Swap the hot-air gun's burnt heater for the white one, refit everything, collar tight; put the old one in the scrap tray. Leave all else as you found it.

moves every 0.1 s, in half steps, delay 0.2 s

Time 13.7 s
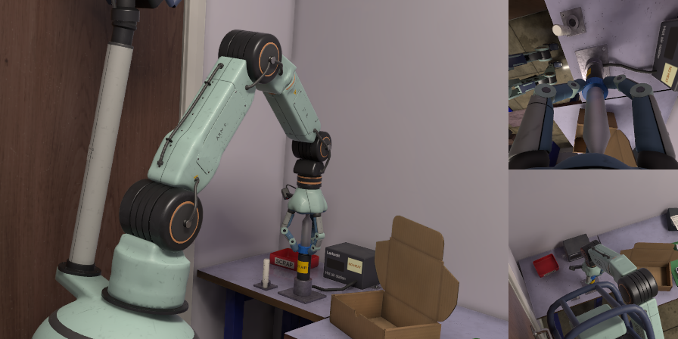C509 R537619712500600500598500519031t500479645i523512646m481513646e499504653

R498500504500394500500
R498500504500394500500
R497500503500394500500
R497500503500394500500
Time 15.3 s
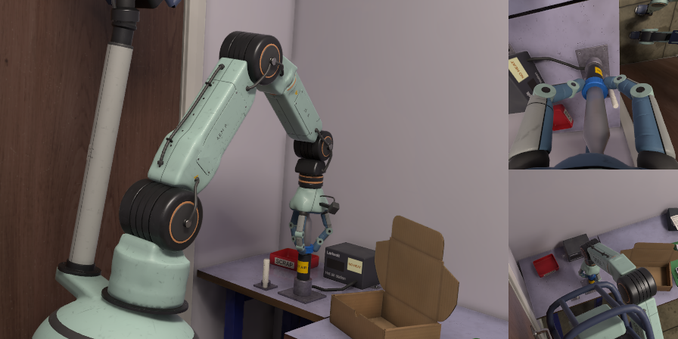C509 R538618713500600500402500478031t500478646i523512646m481512645e499505654

R500500500500450500500t500499500i501500500m499500500
R501500502500476500500t500497500i503501500m498502500
Rt500496500i504501500m497503500
Rt500491500i506502500m493504500
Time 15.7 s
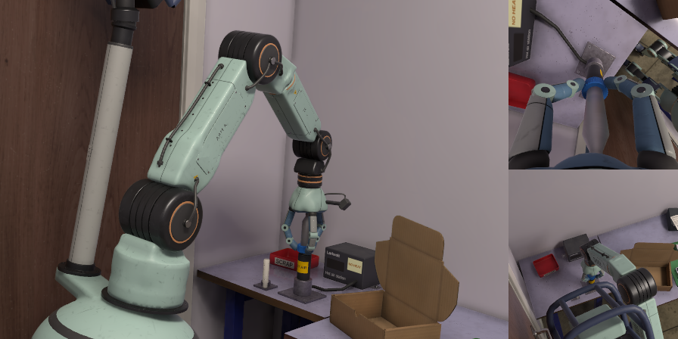C509 R537618713500600500430500428033t500477646i523514647m480512646e499504654

Ri506502500m493504500
Ri502501500m495502500
R499500498500504500500
R499500498500528500500
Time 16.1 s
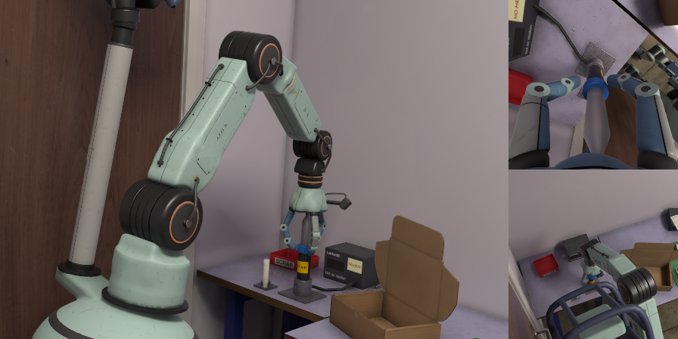C509 R538618713500600500432500426048t500469646i529516647m474516646e499504654

R499500498500558500500i499500500
R499500498500582500500
R500500497500598500500
R502500499500604500500
